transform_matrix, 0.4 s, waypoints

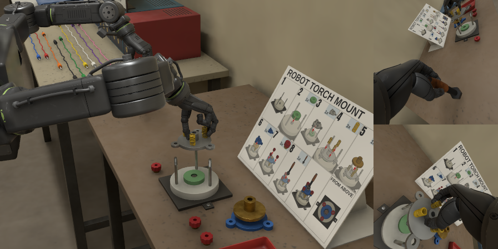R 541 -50 159, 3 -13 -99, 99 14 1, 37, tips 13 11 105, 21 60 105, 5 62 106, -8 35 47, -18 35 43. L 463 360 190, 0 0 -100, -76 65 0, 15, tips 13 -24 104, 18 -53 106, 4 -50 105, -10 -45 102, -23 -46 92. Base. Camera 260 -1041 715, 22 86 -46, 97 -25 -2
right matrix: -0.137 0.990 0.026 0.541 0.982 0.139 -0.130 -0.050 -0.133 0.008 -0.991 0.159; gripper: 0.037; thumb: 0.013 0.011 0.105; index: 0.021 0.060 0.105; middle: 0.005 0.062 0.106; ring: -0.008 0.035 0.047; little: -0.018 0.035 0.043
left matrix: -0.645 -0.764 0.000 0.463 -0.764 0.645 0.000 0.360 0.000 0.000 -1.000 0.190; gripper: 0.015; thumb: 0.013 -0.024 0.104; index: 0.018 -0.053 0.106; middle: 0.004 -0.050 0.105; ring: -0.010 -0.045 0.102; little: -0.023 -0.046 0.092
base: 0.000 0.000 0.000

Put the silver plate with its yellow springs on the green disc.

right matrix: -0.136 0.991 0.018 0.535 0.981 0.137 -0.135 -0.059 -0.136 -0.001 -0.991 0.141; gripper: 0.023; thumb: 0.014 0.029 0.102; index: 0.019 0.052 0.103; middle: 0.005 0.053 0.103; little: -0.017 0.034 0.043
left matrix: -0.645 -0.764 0.000 0.463 -0.764 0.645 0.001 0.360 -0.001 0.000 -1.000 0.190; gripper: 0.000; thumb: 0.014 -0.038 0.100; index: 0.017 -0.040 0.102; middle: 0.003 -0.048 0.104
